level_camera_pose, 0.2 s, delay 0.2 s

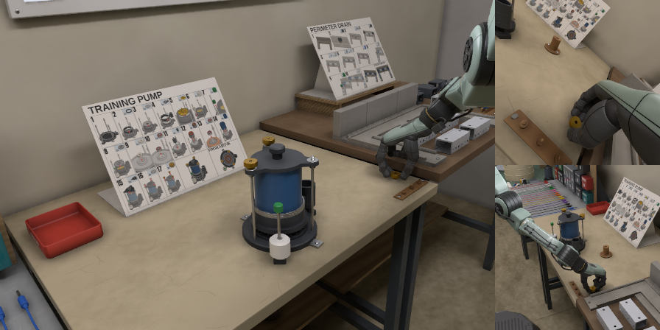R 388 497 1024, 0 100 0, -78 0 63, 24, tips 20 34 149, 31 78 150, 8 76 150, -13 49 79. Base. Camera 516, -2 40 91, 100 6 0
R597624506500600500422500563024t500500500i500500500m500500500r500500500 B500500500

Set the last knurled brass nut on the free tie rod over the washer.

R597624506500600500422500563007t500506498i500497500m500496499
